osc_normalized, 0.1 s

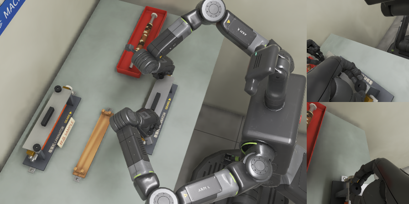R 489 -128 117, 0 0 -100, -45 -89 0, 21, tips 15 29 124, 24 63 125, 6 66 125, -10 43 56, -22 42 51. L 444 134 118, 0 0 -100, 44 90 0, 19, tips 14 -31 124, 24 -64 125, 6 -66 125, -10 -43 56, -22 -41 51. Base. Camera 219 784 1456, 16 -49 -85, -95 -33 1

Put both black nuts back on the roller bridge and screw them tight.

[0.000, -0.003, 0.000, -0.002, -0.001, -0.324, 0.89, 0.003, 0.008, -0.003, 0.001, -0.009, -0.003, -0.002, -0.007, -0.004, 0.000, 0.000, 0.000, 0.000, 0.000, 0.000, 0.003, -0.001, 0.000, -0.003, 0.001, -0.326, 0.90, -0.001, 0.006, 0.003, -0.001, -0.011, 0.006, 0.000, 0.000, 0.000, 0.000, 0.000, 0.000, -0.002, -0.006, 0.000, 0.000, 0.000, 0.000]
